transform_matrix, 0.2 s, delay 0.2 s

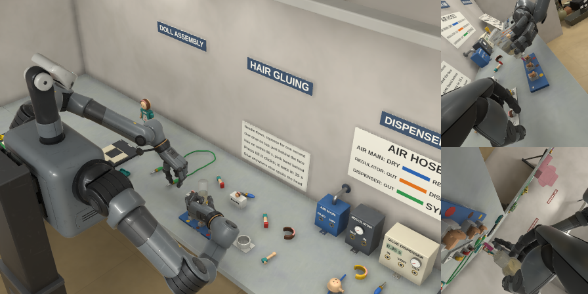R 486 -115 122, 78 62 -8, -62 78 1, 30, tips 16 22 124, 25 68 125, 6 68 124, -14 43 57. L 517 67 78, -1 0 -100, -30 95 0, 10, tips 17 -27 124, 25 -65 125, 6 -44 75, -13 -40 66. Camera -456 -1160 1334, 58 58 -58, 71 -71 -1
right matrix: -0.067 -0.622 0.780 0.486 -0.041 0.783 0.621 -0.115 -0.997 0.010 -0.078 0.122; gripper: 0.030; thumb: 0.016 0.022 0.124; index: 0.025 0.068 0.125; middle: 0.006 0.068 0.124; ring: -0.014 0.043 0.057
left matrix: -0.954 -0.299 -0.013 0.517 -0.299 0.954 -0.002 0.067 0.013 0.001 -1.000 0.078; gripper: 0.010; thumb: 0.017 -0.027 0.124; index: 0.025 -0.065 0.125; middle: 0.006 -0.044 0.075; ring: -0.013 -0.040 0.066

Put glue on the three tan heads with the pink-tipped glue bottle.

right matrix: -0.067 -0.622 0.780 0.486 -0.041 0.783 0.621 -0.131 -0.997 0.010 -0.078 0.137; gripper: 0.015; thumb: 0.017 0.031 0.122; index: 0.025 0.063 0.124; middle: 0.006 0.064 0.123; ring: -0.013 0.042 0.057
left matrix: -0.954 -0.299 -0.012 0.517 -0.299 0.954 -0.002 0.067 0.013 0.001 -1.000 0.078; gripper: 0.011; thumb: 0.017 -0.028 0.124; ring: -0.013 -0.041 0.066
